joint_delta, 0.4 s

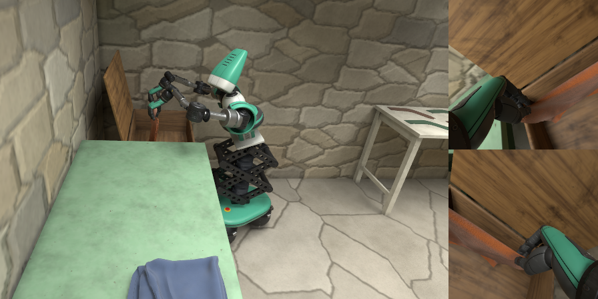R joints 84 62 -46 110 63 -85 38, 597 -271 881, -2 0 -100, 100 1 -2, 1, tips 17 33 124, 21 49 125, 6 49 125, -12 47 121, -28 49 109. L joints 124 21 -92 96 67 -82 77, 597 -29 886, 1 0 -100, -100 0 -1, 0, tips 16 -35 125, 22 -50 125, 3 -47 125, -12 -47 122, -28 -49 110. Torso joints 101. Base. Camera 613 1967 1750, -21 -86 -47, -98 18 11

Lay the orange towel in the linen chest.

R458558512571545486530499t504541479i497477488m499487493r500500500l500500500 L480517509566527467540501t504460479i496523488m502511494r500500500l500500500 B500500500
